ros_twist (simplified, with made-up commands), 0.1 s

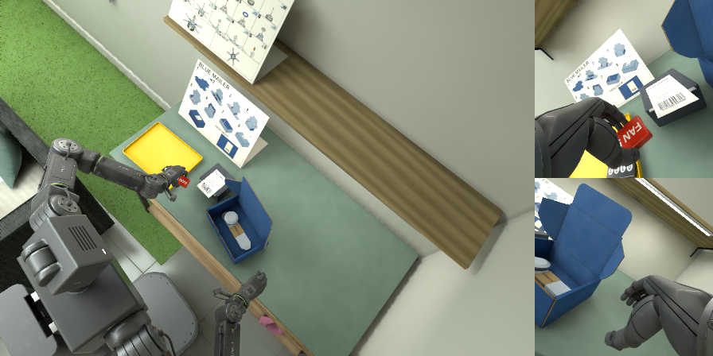R 446 -221 137, 33 19 -93, 94 1 34, 52, tips 12 7 105, 18 71 105, 3 71 105, -10 72 102, -23 74 92. L 473 276 117, 20 1 -98, -91 -36 -19, 35, tips 12 -15 104, 18 -62 105, 3 -62 106, -11 -62 102, -23 -57 92. Base. Camera 213 -323 1505, 36 25 -90, 76 -64 12

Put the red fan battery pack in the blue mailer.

right_twist: {linear: {x: 0.000, y: 0.000, z: 0.000}, angular: {x: 0.00, y: 0.00, z: 0.00}}
right_gripper: {position: 0.052}
right_thumb: {thumb_x: 0.000, thumb_y: 0.000, thumb_z: 0.000}
right_index: {index_x: 0.000, index_y: 0.000, index_z: 0.000}
right_middle: {middle_x: 0.000, middle_y: 0.000, middle_z: 0.000}
right_ring: {ring_x: 0.000, ring_y: 0.000, ring_z: 0.000}
right_little: {little_x: 0.000, little_y: 0.000, little_z: 0.000}
left_twist: {linear: {x: 0.039, y: -0.203, z: 0.029}, angular: {x: 0.08, y: -0.14, z: -0.66}}
left_gripper: {position: 0.020}
left_thumb: {thumb_x: 0.000, thumb_y: 0.000, thumb_z: 0.000}
left_index: {index_x: 0.000, index_y: 0.000, index_z: 0.000}
left_middle: {middle_x: 0.000, middle_y: 0.000, middle_z: 0.000}
left_ring: {ring_x: 0.000, ring_y: 0.000, ring_z: 0.000}
left_little: {little_x: 0.000, little_y: 0.000, little_z: 0.000}
cmd_vel: {linear: {x: 0.000, y: 0.000}, angular: {z: 0.00}}
